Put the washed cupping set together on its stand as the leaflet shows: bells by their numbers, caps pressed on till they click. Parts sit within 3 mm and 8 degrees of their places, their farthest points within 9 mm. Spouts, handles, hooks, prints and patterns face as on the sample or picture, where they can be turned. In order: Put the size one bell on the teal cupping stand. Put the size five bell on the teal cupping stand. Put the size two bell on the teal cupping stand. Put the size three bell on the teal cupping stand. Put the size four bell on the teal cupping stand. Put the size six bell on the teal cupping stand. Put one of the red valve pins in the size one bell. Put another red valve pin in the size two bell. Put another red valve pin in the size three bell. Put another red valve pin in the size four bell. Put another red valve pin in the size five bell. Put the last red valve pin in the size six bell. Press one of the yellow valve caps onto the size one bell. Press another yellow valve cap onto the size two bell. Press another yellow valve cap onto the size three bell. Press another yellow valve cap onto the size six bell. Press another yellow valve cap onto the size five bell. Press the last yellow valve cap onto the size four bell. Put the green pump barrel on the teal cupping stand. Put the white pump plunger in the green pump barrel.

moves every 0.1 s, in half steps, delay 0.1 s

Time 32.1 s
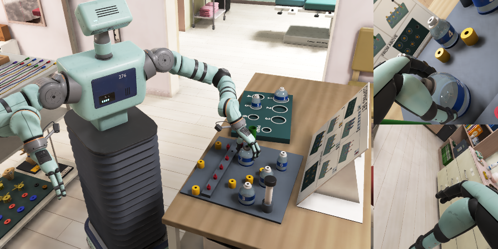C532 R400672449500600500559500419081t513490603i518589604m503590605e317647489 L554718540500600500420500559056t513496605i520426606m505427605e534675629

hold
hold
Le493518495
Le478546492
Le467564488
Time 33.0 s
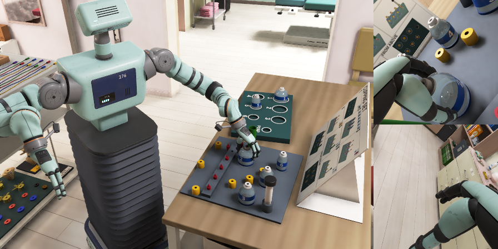C532 R399672449500600500559500419081t513490603i518589604m503590605e317647489 L553718540499600500420500559056t513496604i520426606m505427605e526690627

hold
L500478502
L500454502
L498430502
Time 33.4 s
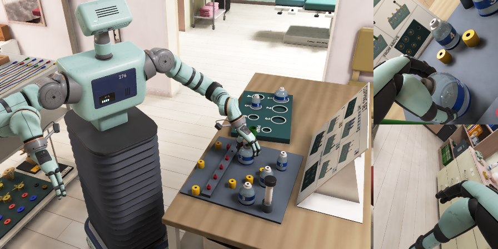C532 R400672449500600500559500419081t513490603i518589604m503590605e317647489 L554715540500600500420500559056t513496604i520426606m505427605e526690626

L498412500
L498396500
L500392502e534448475
L501400504e533446479
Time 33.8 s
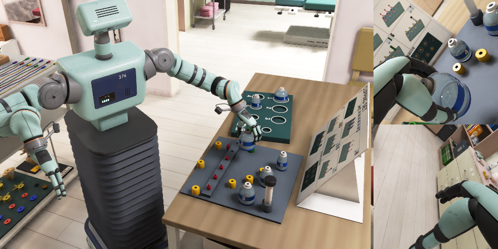C532 R400672449500600500559500419081t513490603i518589604m503590605e317647489 L553695540500600500420500559056t513496604i520426606m505427605e532682623

L504414509500498500500e528446488
L511436524500494500500e519456504
L520458539500490500500e509468525
L530486561500484500500e497486545
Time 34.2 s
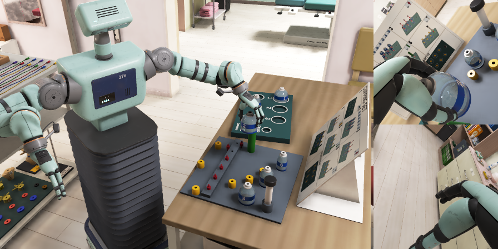C532 R400672449500600500559500419081t513490603i518589604m503590605e317647489 L555679543500600500418500557056t513496604i520426606m505427605e538671622

L540508578500478500500e486500562
L548522588500474500500e477508568
L551526594500470500500e472514565
L549528594502470500500e469518559
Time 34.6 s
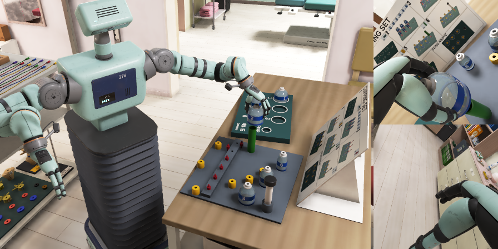C532 R400672449500600500559500419081t513490603i518589604m503590605e317647489 L565681560500600499409500542056t513496604i520426606m505427605e535670635

L549528594502470500500e467520551
L551528594502468500500e468520545
L549530594502470500500
L549528594502470500500
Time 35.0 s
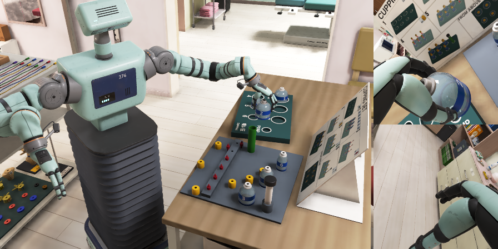C532 R400672449500600500559500419081t513490603i518589604m503590605e317647489 L576688580499600499402500520056t513496604i520426606m505427605e528674647

L550528596502468500500
L549530594500470498500
L551528594500470498500e476520515
L551528594502470500500
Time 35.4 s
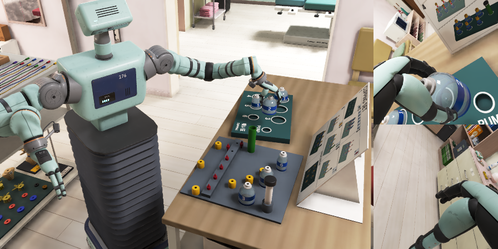C532 R400672449500600500559500419081t513490603i518589604m503590605e317647489 L588694600500600499400500498056t513496604i520426606m505427605e522678654

L549530594502470500500
L547530595502470500500
L546530591502470498500
L543528581502472498500
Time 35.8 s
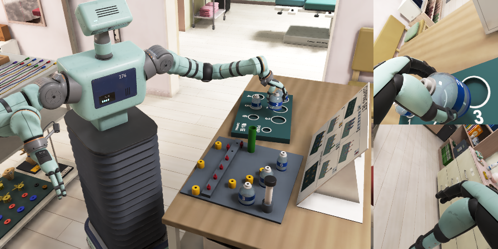C532 R400672449500600500559500419081t513490603i518589604m503590605e317647489 L599700620499600499403499476056t513496604i520426606m505427605e519679657

L537528572502478500500
L530526559502484500500
L523524546502490498500
L514520530502494498500
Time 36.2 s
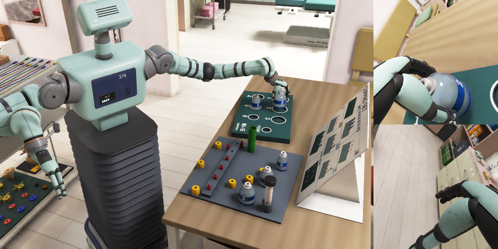C532 R400672449500600500559500419081t513490603i518589604m503590605e317647489 L607707635499600499408499462056t513496604i520426606m505427605e519679657

L508516519
L502508510
L498502502
hold
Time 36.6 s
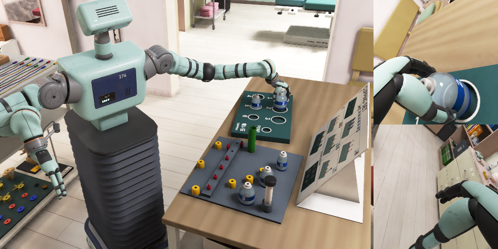C532 R400672449500600500559500419081t513490603i518589604m503590605e317647489 L609710638500600499408500460056t513496604i520426606m505427605e519679656

L498496500
hold
hold
L498496498
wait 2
